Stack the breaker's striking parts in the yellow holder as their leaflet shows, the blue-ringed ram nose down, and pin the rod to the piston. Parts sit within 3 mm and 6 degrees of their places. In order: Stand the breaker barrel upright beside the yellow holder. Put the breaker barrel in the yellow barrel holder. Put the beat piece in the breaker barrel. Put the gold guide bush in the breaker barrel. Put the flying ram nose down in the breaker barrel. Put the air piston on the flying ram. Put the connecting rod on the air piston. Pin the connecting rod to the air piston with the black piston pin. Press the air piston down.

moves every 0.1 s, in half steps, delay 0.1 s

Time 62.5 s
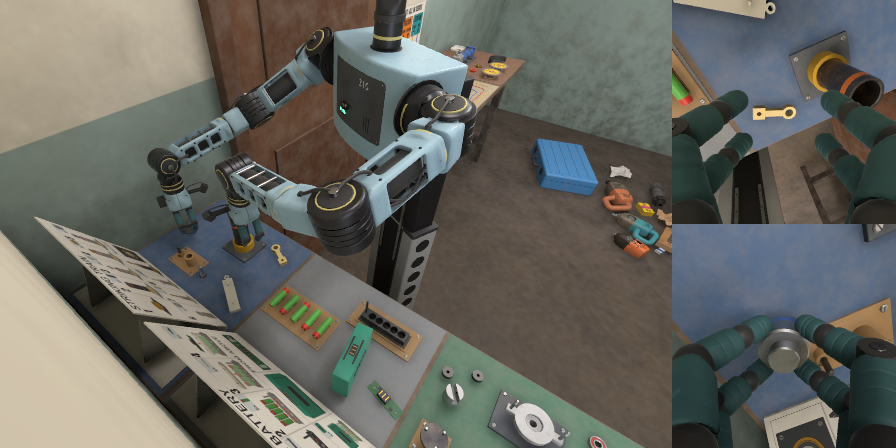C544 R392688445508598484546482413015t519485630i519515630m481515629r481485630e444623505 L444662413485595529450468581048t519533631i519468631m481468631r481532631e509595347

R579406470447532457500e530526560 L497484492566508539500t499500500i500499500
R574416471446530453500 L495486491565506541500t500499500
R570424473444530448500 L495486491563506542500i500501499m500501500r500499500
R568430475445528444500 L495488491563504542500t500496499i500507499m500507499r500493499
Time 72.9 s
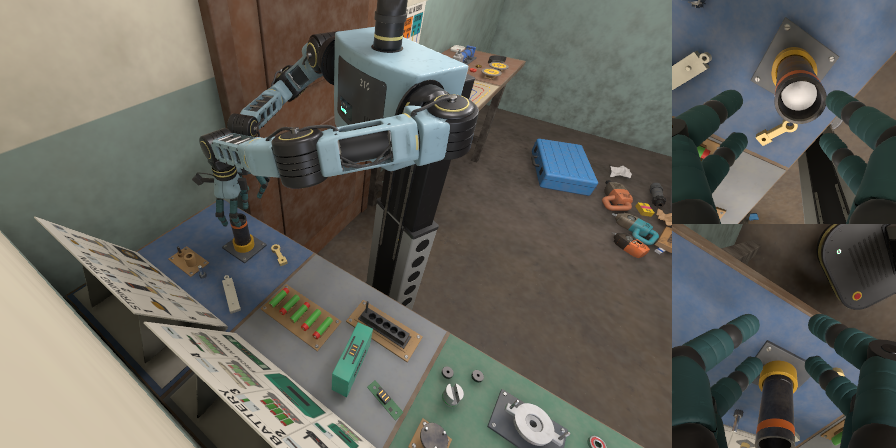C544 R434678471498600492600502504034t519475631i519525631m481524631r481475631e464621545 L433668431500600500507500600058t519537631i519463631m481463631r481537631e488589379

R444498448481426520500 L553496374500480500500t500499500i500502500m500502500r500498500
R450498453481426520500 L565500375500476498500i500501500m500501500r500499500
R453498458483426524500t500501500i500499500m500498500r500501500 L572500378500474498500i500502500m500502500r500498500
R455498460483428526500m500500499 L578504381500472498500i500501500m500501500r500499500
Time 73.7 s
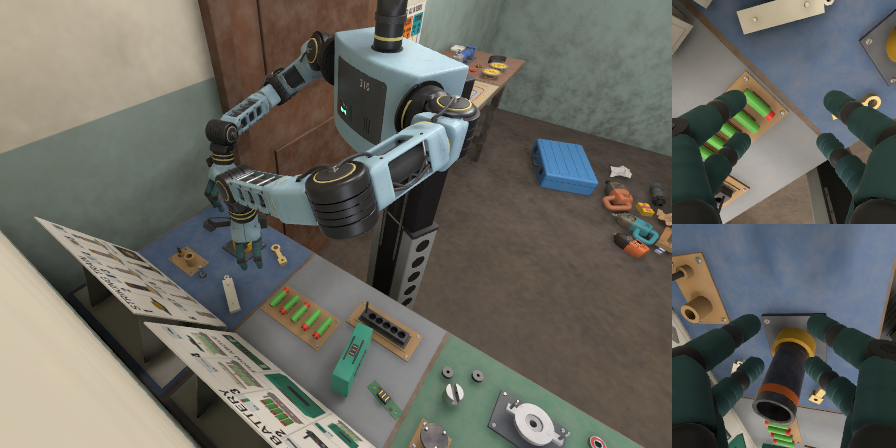C544 R416678455491594468561531573032t519476631i519524631m481524631r481476631e458620540 L454668391499600501479499598054t519536631i519465631m481465631r481535631e511583344

R460500465487432537500m500499500 L597510394498464498500i500502500m500502500r500498500
R462500465487432539500 L598510398498462498500i500501500m500501500r500500501
R460500465487432539500t500501500i500499500 L600510400500460498500i500501500m500501500r500499500
R462502467489434541500 L601512402500458498500t500499500r500501500
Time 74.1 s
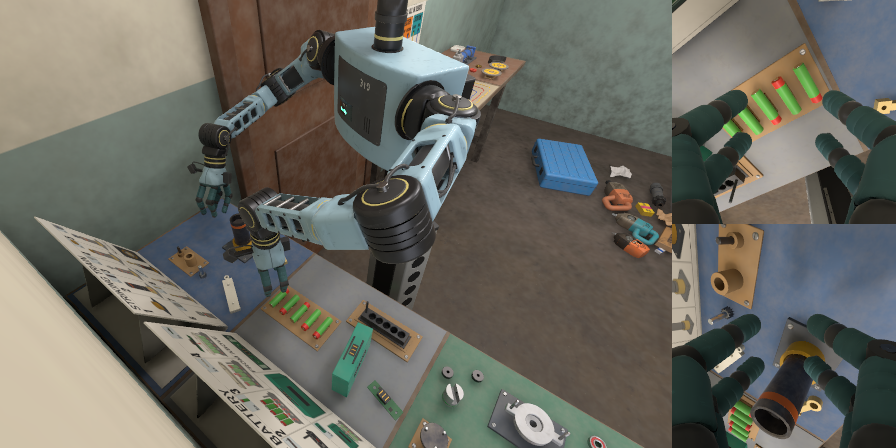C544 R409679449488589457521545587032t519476631i519524631m481524631r481476631e456620537 L470670374499600500460500591052t519535631i519466631m481466631r481534631e529581333

R460502467488436545500 L603512403500458498500i500501500m500501500r500499500
R460502467490438547500 L605514405500456498500t500499500i500500501
R460502467490438547500t500501500i500499500m500498500r500501500 L609514407498456498500i500501500
R460502467492440549500t499500500m500499500 L608514411498456498500t500499500
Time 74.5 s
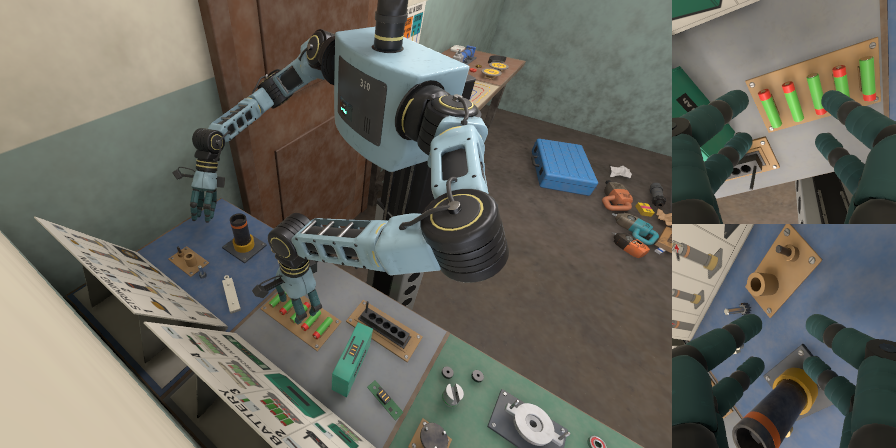C544 R402679443485583447476549584030t519477631i519523631m481523631r481476631e454621534 L486672358499600501439499579051t519534631i519467631m481467631r481533631e552582328

R460504467491440551500t500501500 L612514414498456498500m500501500r500499500
R458504464491442553500 L612514416500456498500t500496500i500507499m500507499r500493499
R456506464491444555500i500499500m500499500 L616516418500456498500t500499500i500501500m500501500r500499500
R455506462493446558500m500499500r500501500 L617516420498456498500t500499500
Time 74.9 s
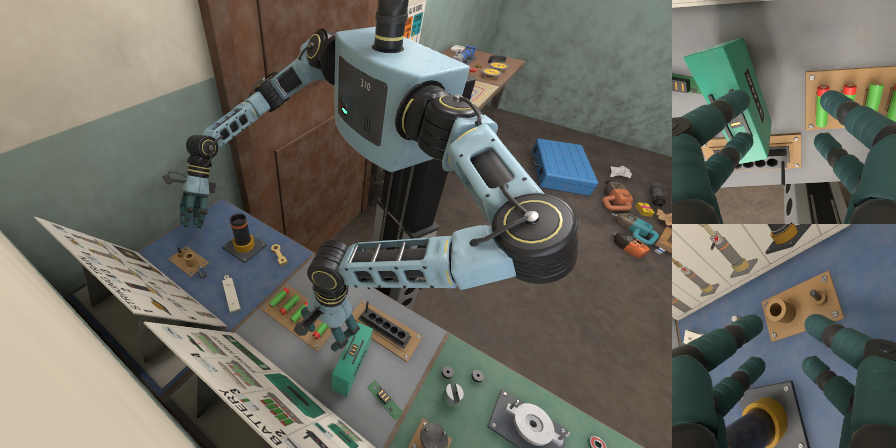C544 R395680436482576437437540566028t519478631i519523631m481522631r481477631e452622529 L504674343499600501421499561046t519532631i519470631m481470631r481530631e574583331

R454508464495448558500m500499500 L619516425498458498500m500498500r500502500
R458512464495450558500m500501500 L620516429498458498500m500499500
R462516469495456554500m500501500 L622518433498460498500t500499500i500501500m500502500r500498500
R473516478496466546500 L625518440498462498500i500501500m500501500r500499500
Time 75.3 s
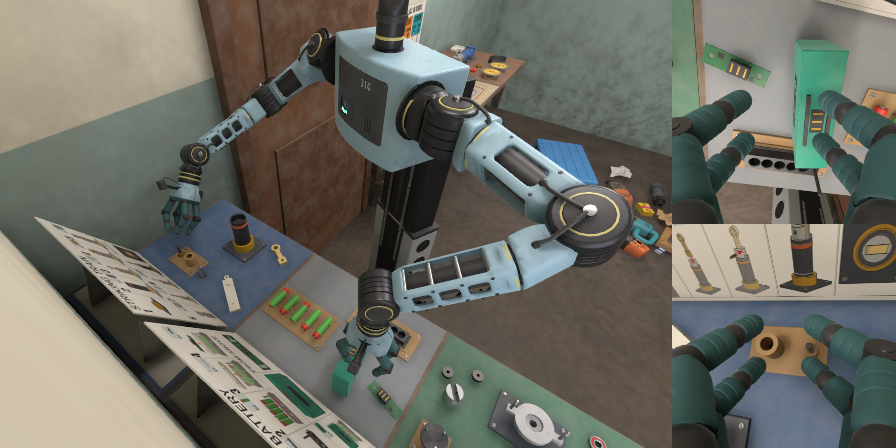C544 R388681430480567429411517541028t519478631i519522631m481522631r481478631e450625522 L524677330499600501408499540046t519532631i519469631m481468631r481531631e592584340

R483514488498476534500 L628520446498464498500e575498560
R495510495497486520500 L631520456500464500500t500499500
L633522469500466500500
L630522491500470500500
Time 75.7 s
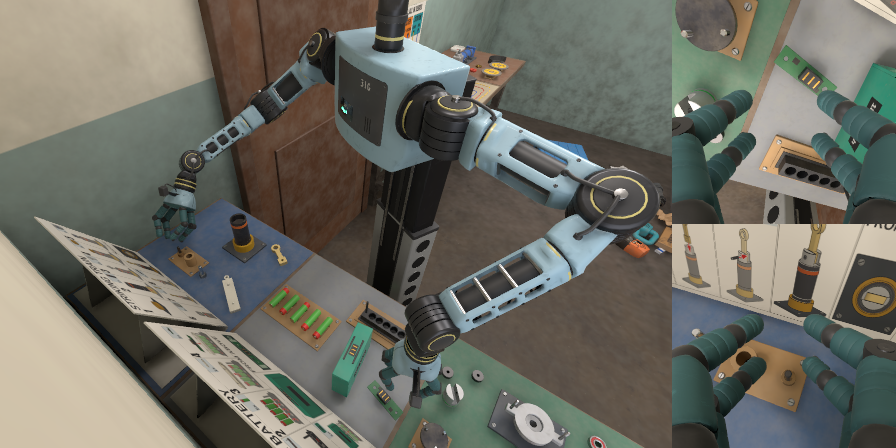C544 R385683427478562425404501528028t519478631i519522631m481523631r481478631e451627518 L545680321499600501402499519045t519531631i519470631m481469631r481530631e604583350

R500500502 L620522508498474498500e549490561
L594516522498478498500e541492556
L565512529498484498500e531494544
L535506523
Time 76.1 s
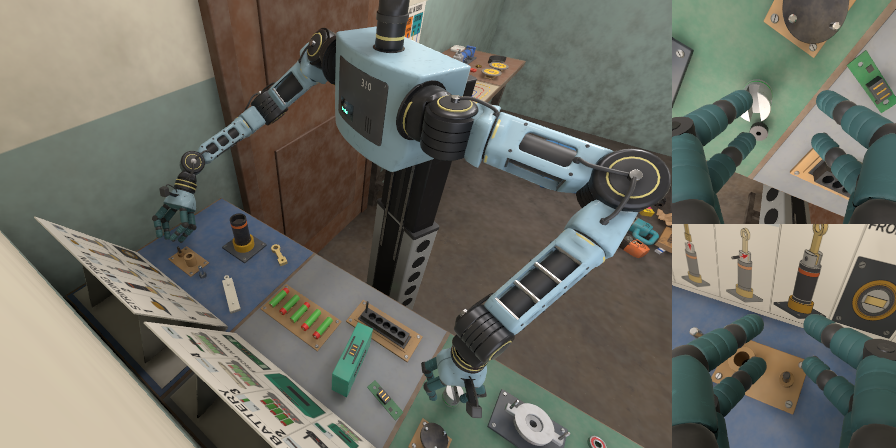C544 R385683427478562424404500528028t519478631i519522631m481523631r481478631e451627518 L563684322500600500400499504044t519531631i519470631m481469631r481530631e612582360

L516504514
hold
hold
L502498502
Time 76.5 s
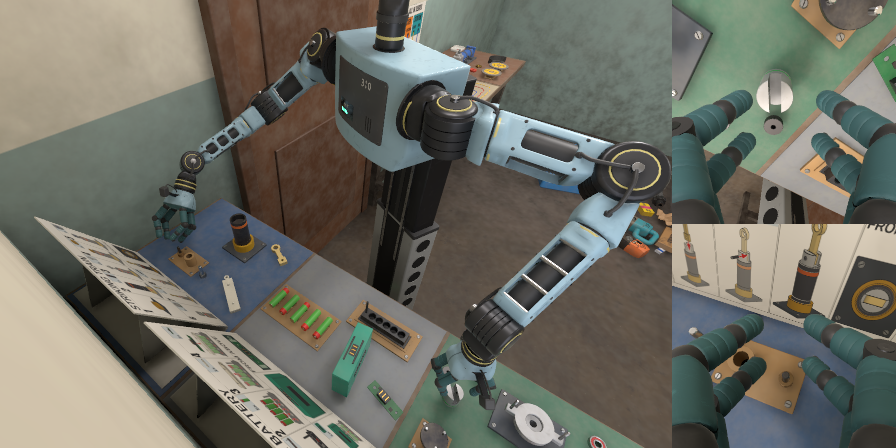C544 R385684427478562424404500528028t519478631i519522631m481523631r481478631e451627518 L566685324500600500400500502044t519531631i519470631m481469631r481530631e613581361

hold
hold
hold
R501498504 L499498504
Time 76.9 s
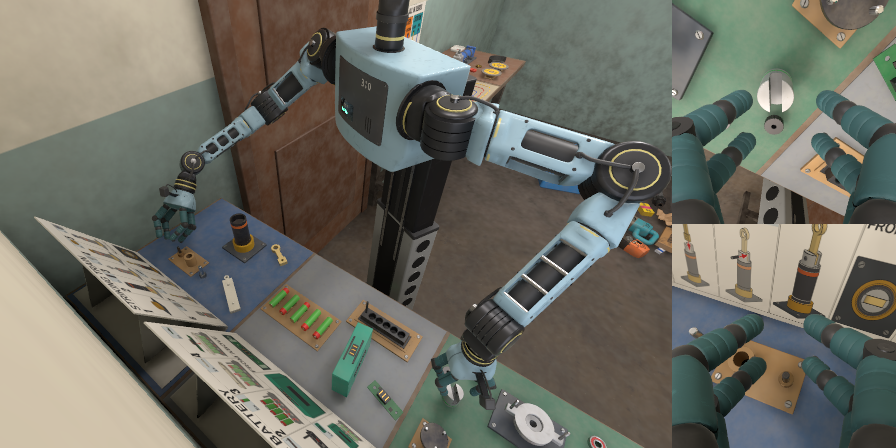C544 R385683427478562424404500528028t519478631i519522631m481523631r481478631e451627518 L566685324500600500400500502044t519531631i519470631m481469631r481530631e613581361

hold
hold
hold
L506510503t500499500i500501500m500501500r500499500
R500500502 L508522501t500496499i500507499m500506499r500494499
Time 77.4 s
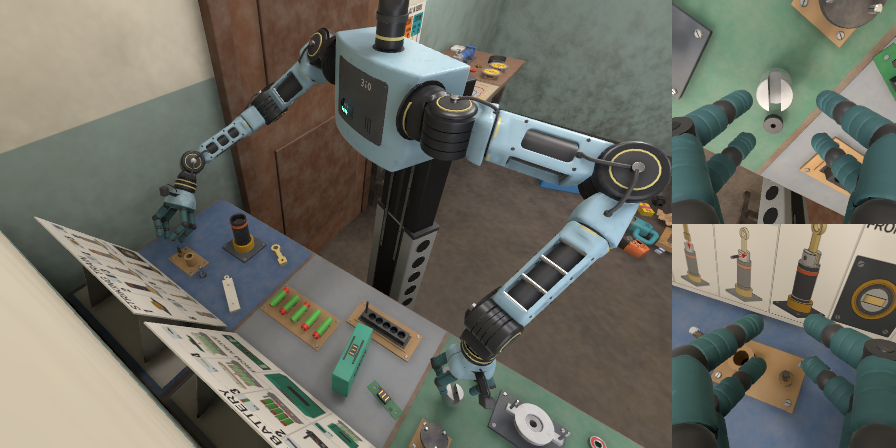C544 R385683427478562424404500528028t519478631i519522631m481523631r481478631e451627518 L566685325500600500400500502044t519531631i519470631m481469631r481530631e613581361

L514538500t500497500i500503500m500503500r500497500
L514548500t500496499i500506499m500506499r500494499
L512550500t500498500i500501500m500502500r500499500e475498462
L508548501t500497500i500506499m500506499r500494499e467494455
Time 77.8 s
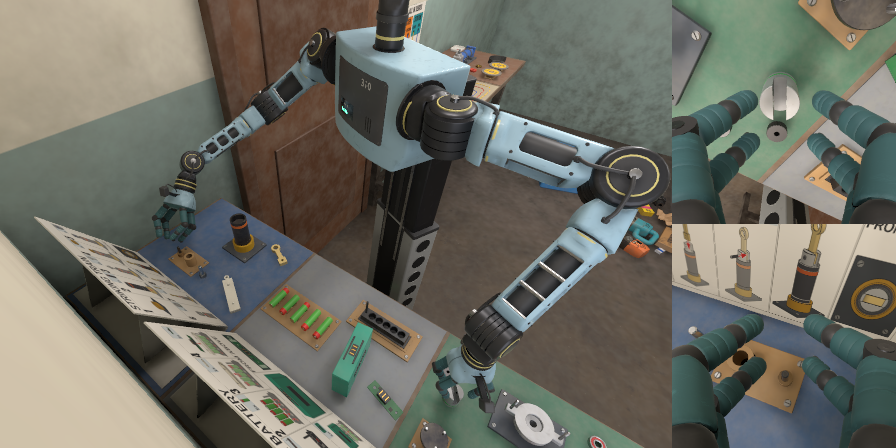C544 R385684427478562424404500528028t519478631i519522631m481523631r481478631e451627518 L568691324500600500400500502036t519527630i519475631m481474631r481526631e610582358

L504540502t500497501i500504501m500503501r500497501e467494457
L502530502t500489501i500511501m500511501r500489501e472496466
L500516502t500489501i500510501m500510501r500490501
Lt500491500i500505500
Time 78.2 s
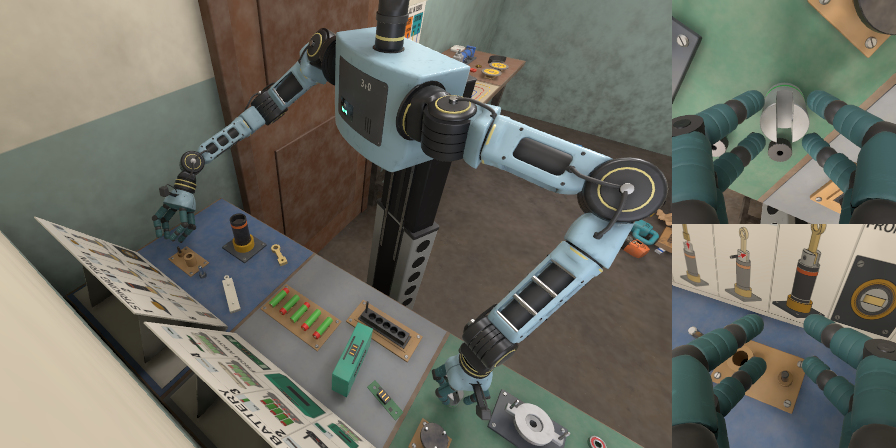C544 R384684427478562424404500528028t519478631i519522631m481523631r481478631e451627518 L569698324500600500400500502022t519520631i519481631m481481631r481519631e605581351

L502502502t500496498i500508497m500507497r500493497
Lt500493496i500515493m500513494r500486494
R502498502 Lt499489494i500520490m500518491r500482491
Lt499491496i500516493m500514494r500485493
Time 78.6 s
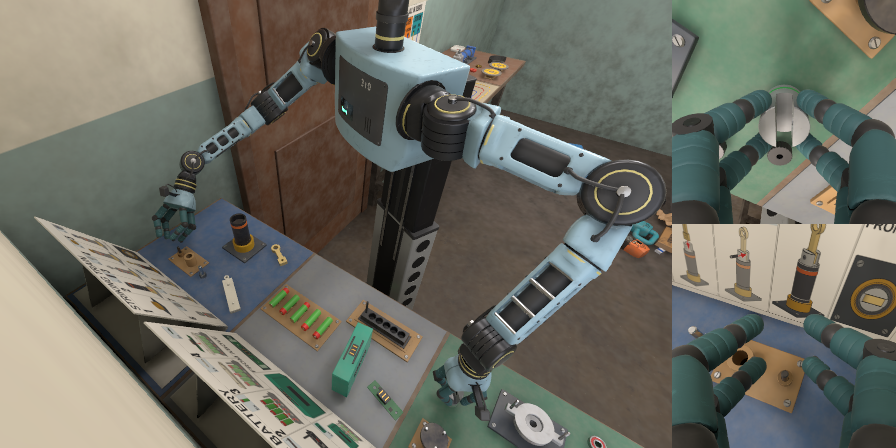C544 R385684427478562424404500528028t519478631i519522631m481523631r481478631e451627518 L569698324500600500400500502016t519516631i519485631m481485631r481516631e605581351

Lt499494497i500512495m500510496r500488495
Li500511496
L498490500
L494476497e502486500
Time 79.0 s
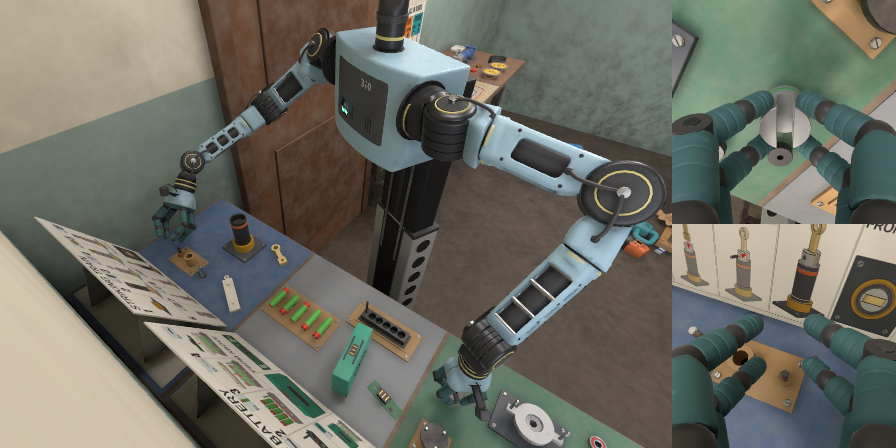C544 R385683427478562424404500528028t519478631i519522631m481523631r481478631e451627518 L569698324500600500400500502015t519516630i519485630m481485630r481516631e605581351

Re502504496 L481456489e502480502
L460438481500504500500
L432426479500506500500i500512495m500511496r500487495
L407420486500508500500t500492498i500514494m500513495r500485494
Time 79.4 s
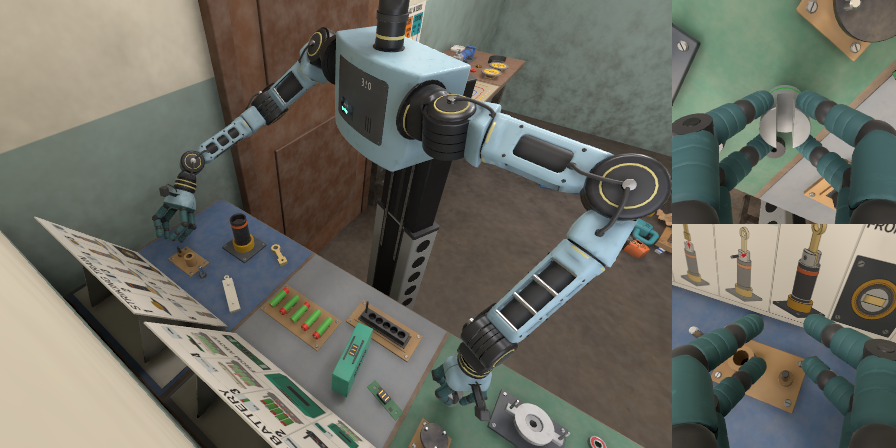C544 R385683427478562424404500528028t519478631i519522631m481523631r481478631e451627518 L565691322500600500400500503015t519516630i519485630m481485630r481516631e605578351

L391422502500508500500t500491497i500516493m500515494r500483493
L381428519500508500500t500490496i500517492m500516493r500482492
L377436534500510500500e468512466
L377444547500510500500t499491497i500517493e459518460
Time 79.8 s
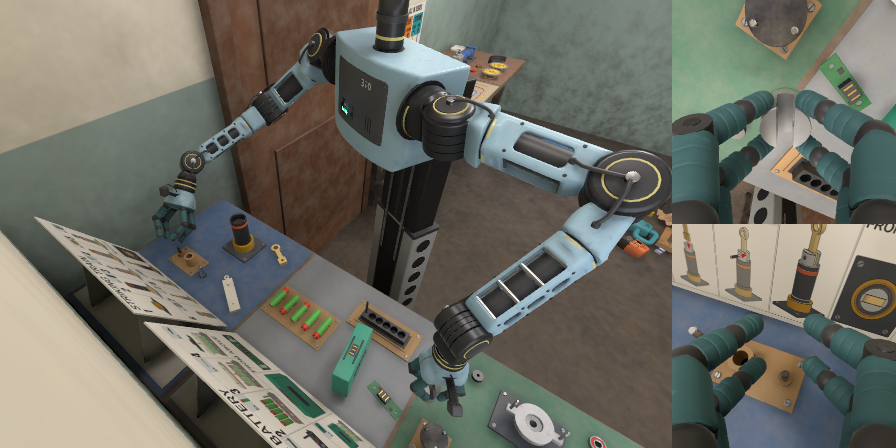C544 R385683427478562424404500528028t519478631i519522631m481523631r481478631e451627518 L547679322500600500400500507014t520515630i519485630m481485630r481516630e602579348

L378450555500512502500
L379456563502512502500
L380460567502514500500
L380464571502514500500
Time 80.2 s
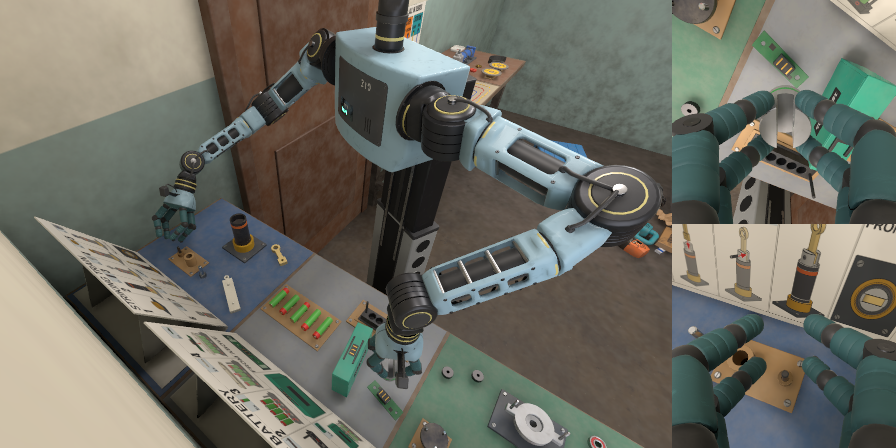C544 R385683427478562424404500528028t519478631i519522631m481523631r481478631e451627518 L526671331500600500401500514014t519515630i519485630m481485630r481516630e592582340

L381468575500514500500
L383470580500514502500
L386472584500514502500
L388474586500514502500e371506467
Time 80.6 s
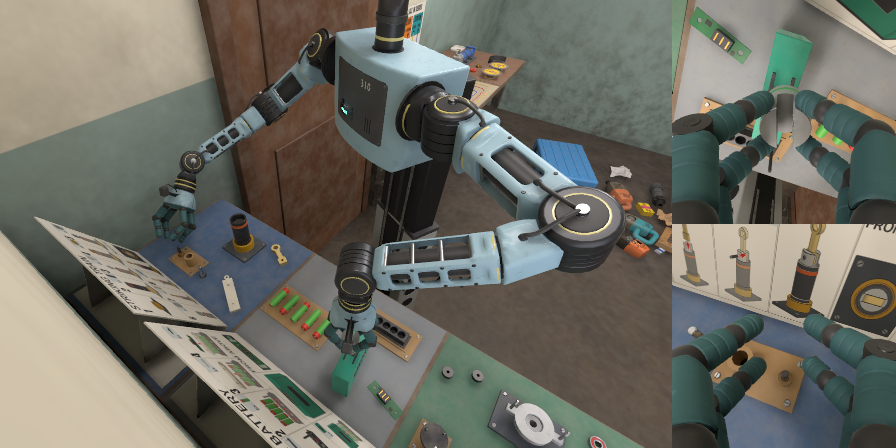C544 R384684427478562424404500528028t519478631i519522631m481523631r481478631e451627518 L506666343501600500402501522014t519515630i519485630m481485630r481516630e574584331

L390476589502516500500e364504476
L390478589502516500500e358502488
L391482591502516500500e357500500
L393482593500516502500e359502512
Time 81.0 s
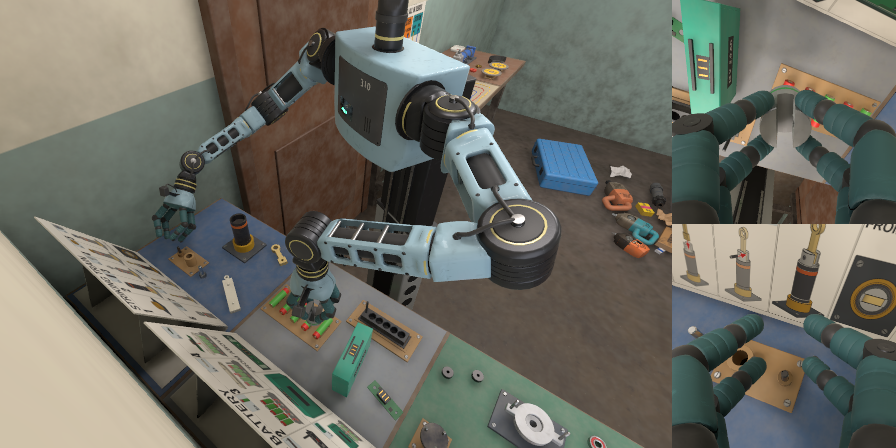C544 R384684427478562424404500528028t519478631i519522631m481523631r481478631e451627518 L487662357501600500405501531014t519515630i519485630m481485630r481516630e551585329

L395484595500516502500
L397486597500514502500
L400488600500514502500
L400490602502514502500
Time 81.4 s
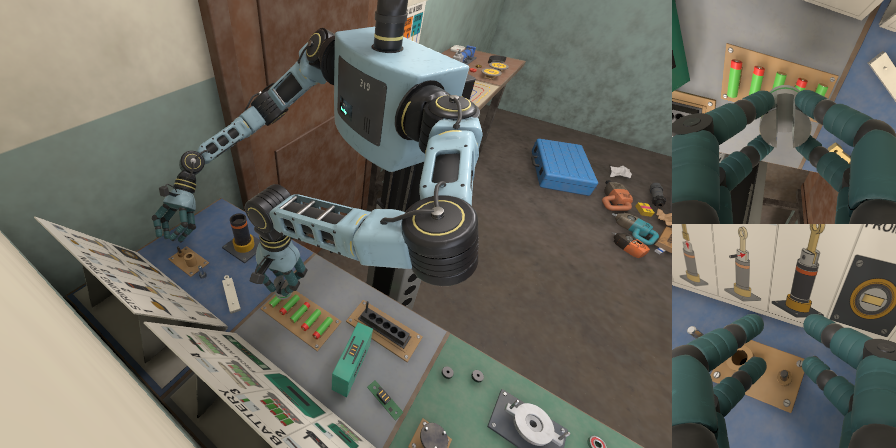C544 R384684428478562424404500528028t519478631i519522631m481523631r481478631e451627519 L469660372501600500408501539014t519515630i519485630m481485630r481516630e528586334

L404492604502514502500
L405494607502514502500
L409496609499514504500
L411496611499514504500
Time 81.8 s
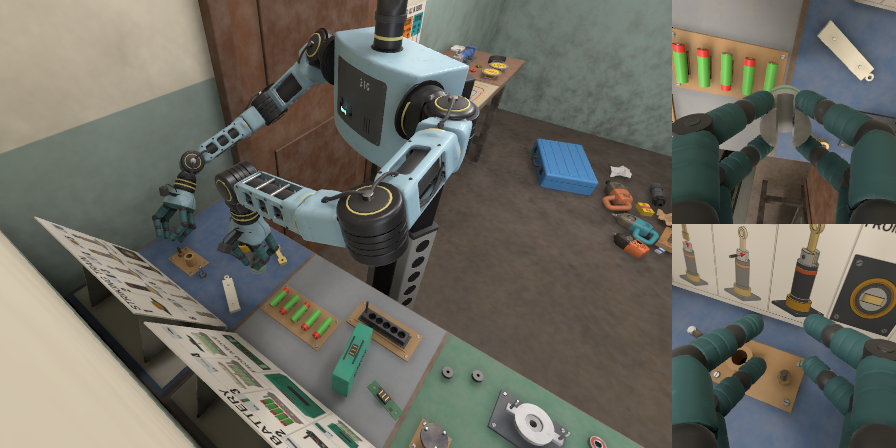C544 R384684428478562424404500528028t519478631i519522631m481523631r481478631e451627519 L452659390502600500411501546014t519515630i519485630m481485630r481516630e509588346

L415498612499514504500
L421502615502514502500
L428506620502512502500
L437510625502512502500
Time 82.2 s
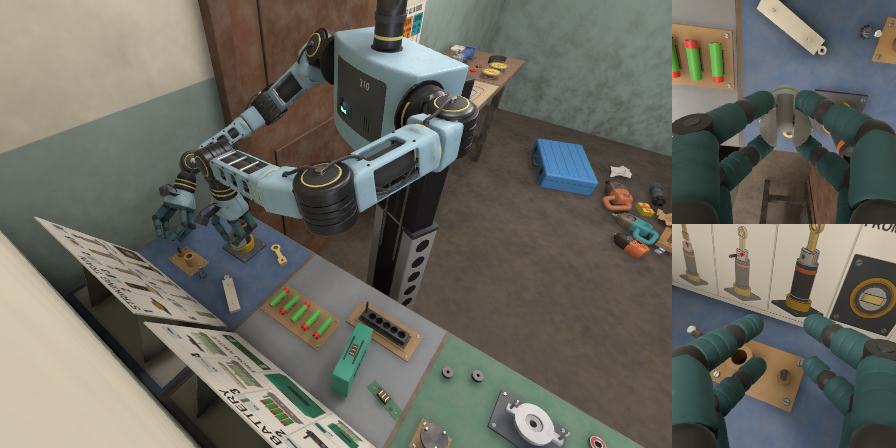C544 R384684428478562424404501528028t519478631i519522631m481523631r481478631e451627519 L438659409501600500415501553014t519515630i519485630m481485630r481516630e494590364

L453514627501510504500
L472520625501510504500
L494522608499508504500
L511520582500506502500
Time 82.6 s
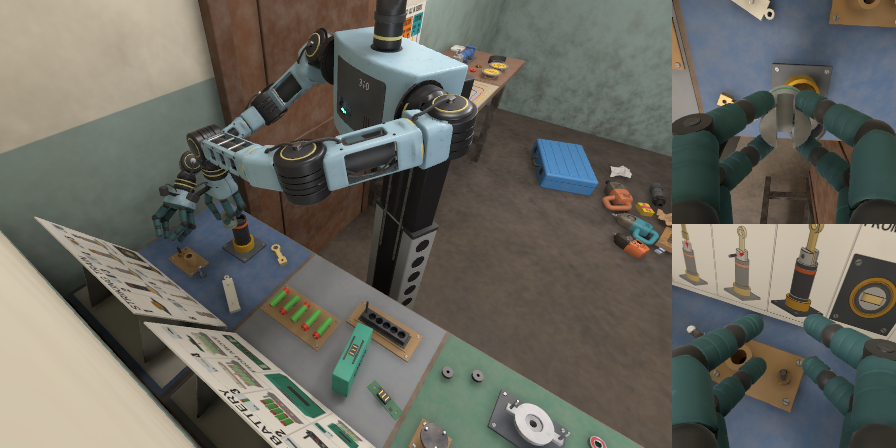C544 R384684428478562424404501528028t519478631i519522631m481523631r481478631e451627519 L430662430501600500419501558014t519515630i519485630m481485630r481516630e488593384

L518516551500504502500
hold
hold
L504500501
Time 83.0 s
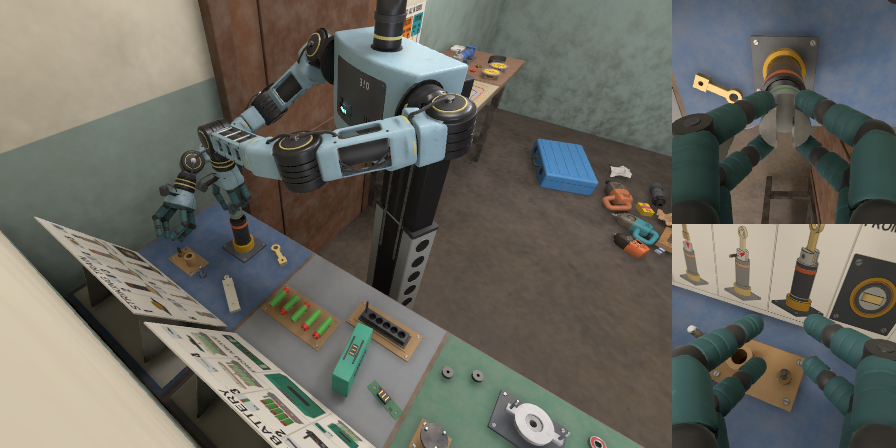C544 R384684428478561424404501528028t519478631i519522631m481523631r481478631e451627518 L432664439501600500420501560014t519515630i519485630m481485630r481516630e487594388

hold
hold
hold
hold
L505498495
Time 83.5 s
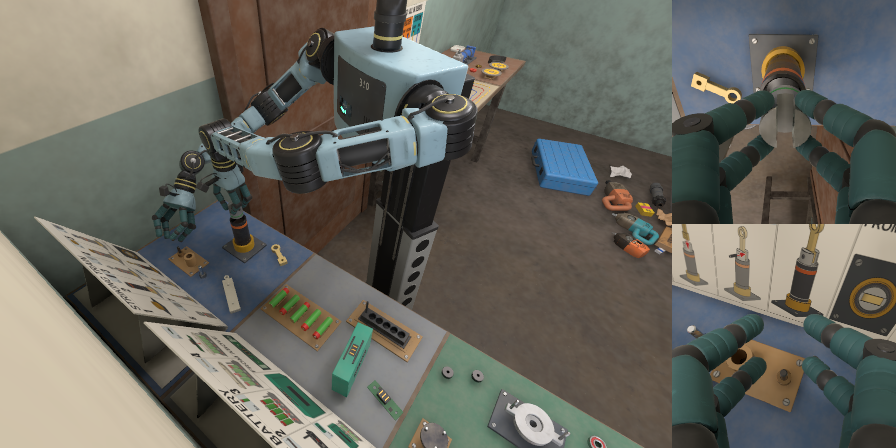C544 R384684428478561424404501528028t519478631i519522631m481523631r481478631e451627519 L432665439500600500420500560014t519515630i519485630m481485630r481516630e487594389

hold
L505498495
Lt499492498i501517493m501515493r501482492
Li501517493m501515493r501482492
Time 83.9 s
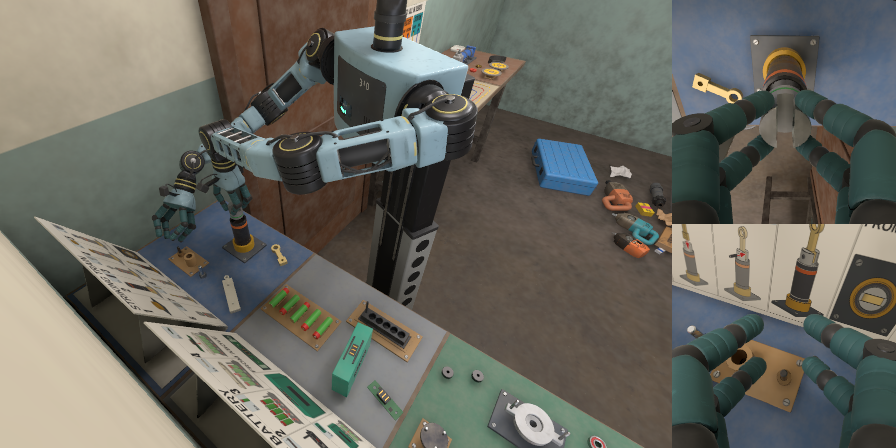C544 R384684428478561424404501528028t519478631i519522631m481523631r481478631e451627519 L432665439500600500420500560014t519515630i519485630m481486630r481516630e487594388

Li501517493m501515493r501482492
Li501516493m501515493r501482492
Li501516493m501515494r501482492
L504502499i501516493m501515494r501482492
L506506499500498500500i501516493m501515494r501482492
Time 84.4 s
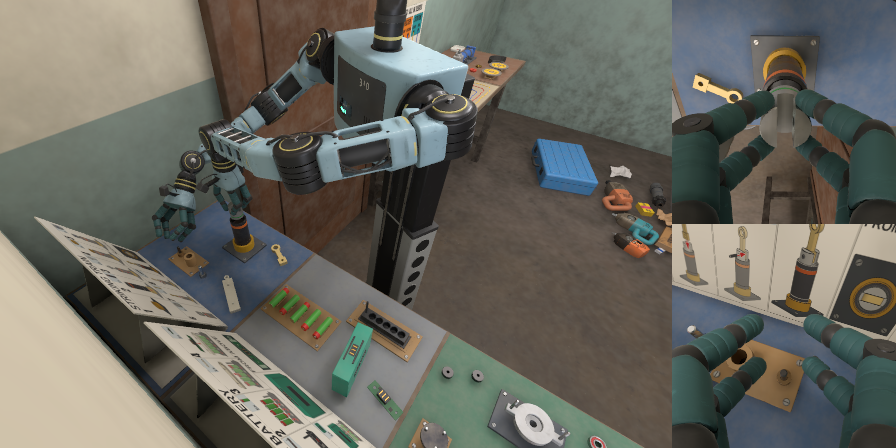C544 R384684428478561424404501528028t519478631i519522631m481523631r481478631e451627519 L432665439500600500420500560014t520516630i519485630m481486630r481516630e487594388

L506510501i501517493m501515494r501482492
L506510501502496500500i501517493m501515494r501482492
L504510501i501516493m501515494r501482492
L504510499t498492497i502516493m502515494r501482492
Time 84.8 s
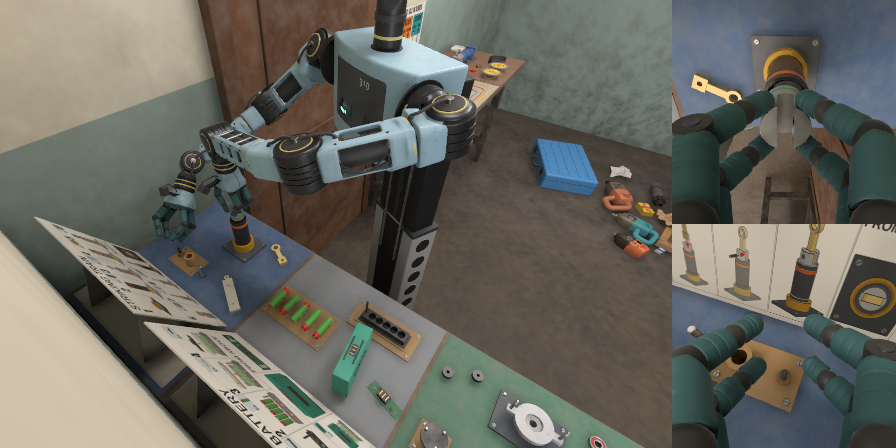C544 R384684428478561424404501528028t519478631i519522631m481523631r481478631e451627519 L432666439501600500419500559014t519516630i519485630m481486630r481516630e488595388

L504512499500500502500i502517493m502515494r502482492
L504512499i502517493m502515494r502482492
L504512499i502516493m502515494r502482492
L504514499i502516493m502515494r502482492
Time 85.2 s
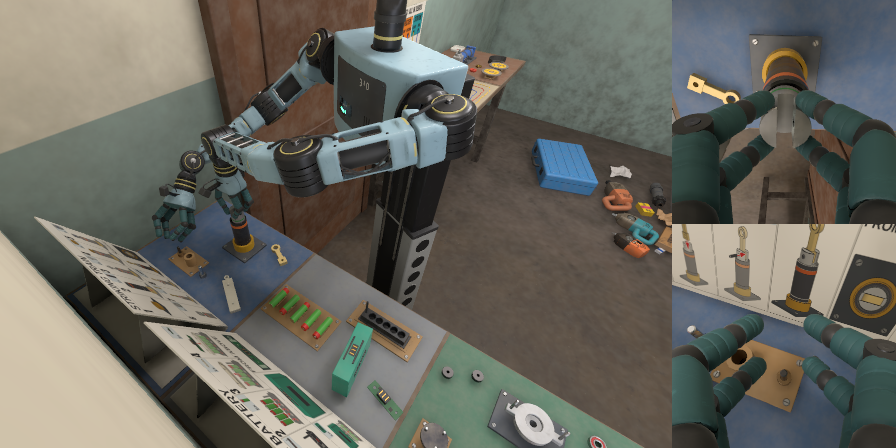C544 R384684428478561424404501528028t519478631i519522631m481523631r481478631e451627519 L432668439500600500419500559014t519516630i519486630m481486630r481516630e488596388

L504514499i502516493m502515493r502482492
L504512501i502516493m502515493r502482492
L504510501i502516493m502515493r502482492
L504510499i502516493m502515494r502482492
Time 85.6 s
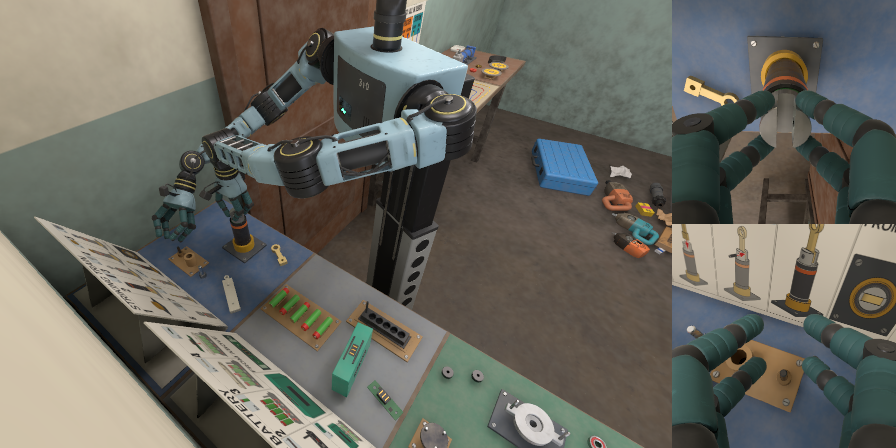C544 R384684428478561424404501528028t519478631i519522631m481523631r481478631e451627519 L432671439500600500419500559014t519516630i519486630m481486630r481516630e488597389

L504508499i502516493m502515494r502482492
Lt499493498i501513495m501512495r501485494
Lt500497499i501505498m501505498r501494498
Lt500501500i500499500m500499500r500501500
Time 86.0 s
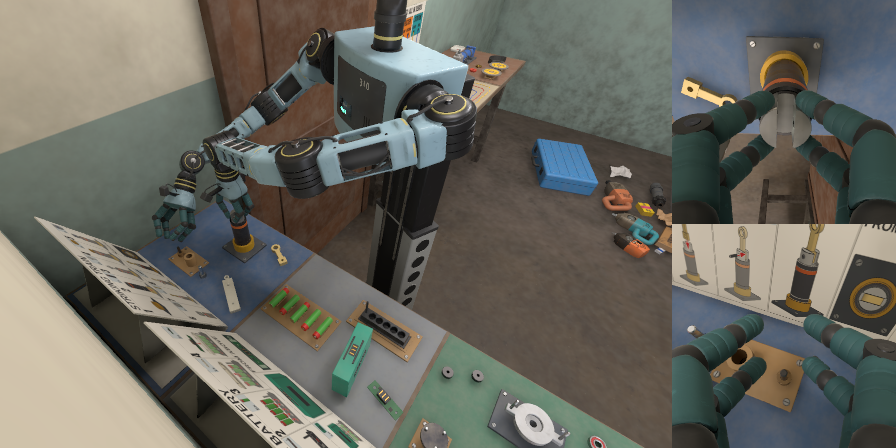C544 R384684428478561424404501528028t519478631i519522631m481523631r481478631e451627519 L432672439500600500419500559015t519516631i519485630m481485630r481517630e488597389

Lt500503500i500497500m500497500r500503500
Lt500505500i500495500m500495500r500505500
hold
hold
Li500497500m500498500
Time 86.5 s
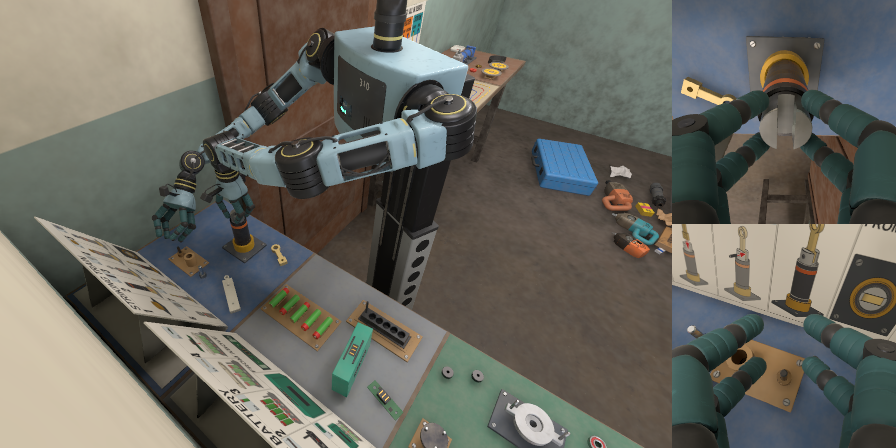C544 R384684428478561424404501528028t519478631i519522631m481523631r481478631e451627519 L432672439500600500419500559025t519521631i519480630m481480630r481522631e488598389

L504498499t499501500m500498500
Lt499501500m500498500r500501500
Li500498501m500498501
hold
Lt500501500
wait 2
L504482499
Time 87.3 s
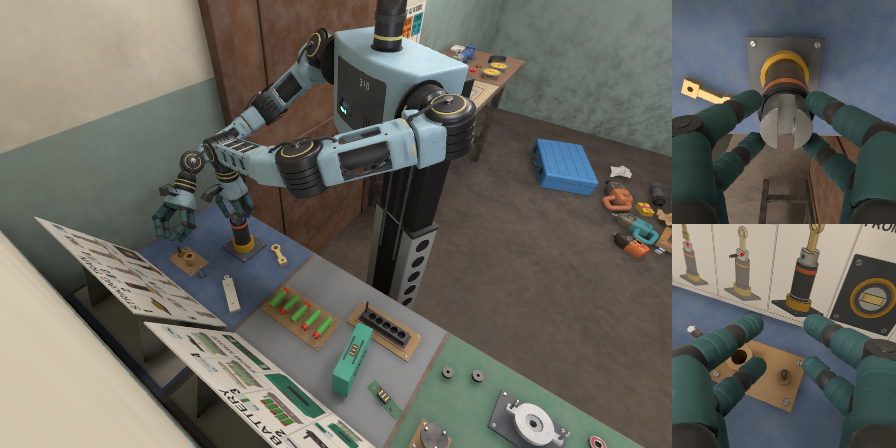C544 R384684428478561424404501528028t519478631i519522631m481523631r481478631e451627519 L432672439500600500419500559030t518523631i519477631m481477631r481523631e488598389

L504464499500504500500t500502501i500499500m500498500r500502501
L510444497500520500500
L521438495500540500500t500502500i500498500m500497500r500503500
L531448492500560500500r500502500
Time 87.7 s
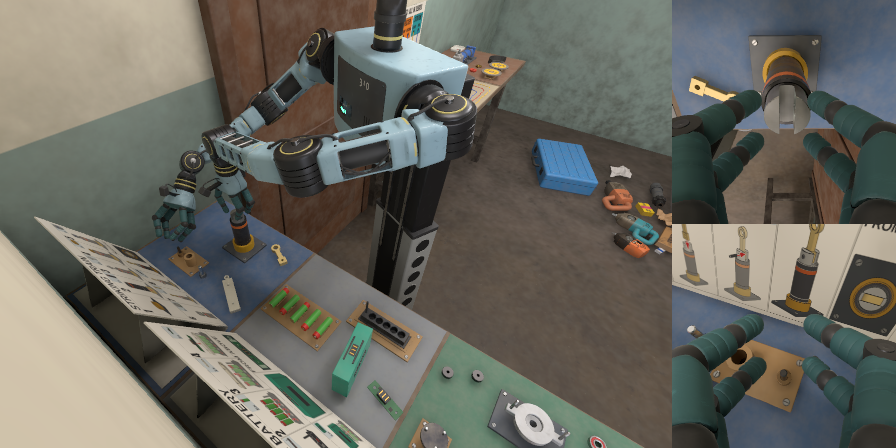C544 R384684428478561424404501528028t519478631i519522631m481523631r481478631e451627519 L433665438500600500425500566033t518525631i519476631m481475631r481524631e488594386

L538464491500574500500t500502500i500498500m500498500r500502500
L540482489500580498500
L540494489500582498500t500502500i500498500m500498500r500502500
L540504489500584498500m500499500
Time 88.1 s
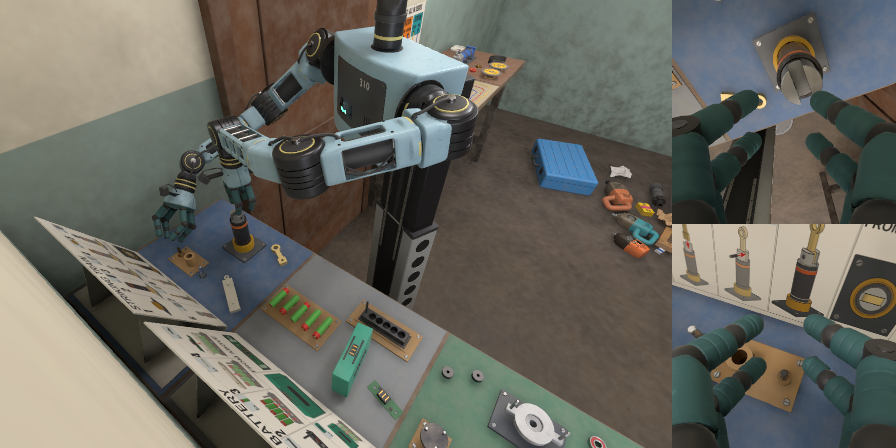C544 R384684428478561424404501528028t519478631i519522631m481523631r481478631e451627519 L439661437500600500460500592036t518527631i519474631m481474631r481526631e488591380

L540508489500584500500t500501500i500498500m500498500r500502500
L538512491500582500500m500499500
L538516491500582500500t500501500i500498500m500498500
L538520491500582500500t500501500m500499500r500501500
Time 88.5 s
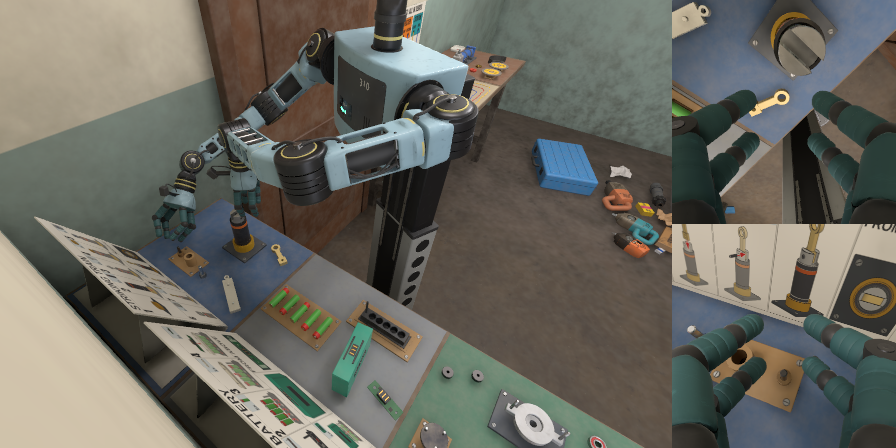C544 R384684428478561424404501528028t519478631i519522631m481523631r481478631e451627519 L445663435500600500507500600039t518528631i519472631m481472631r481528631e490591375

L538524491500582500500t500502500m500498500r500502500
L538532491500582500500m500499500
L538540489500582500500t500502500i500498500m500498500r500502500
L540552489500584500500
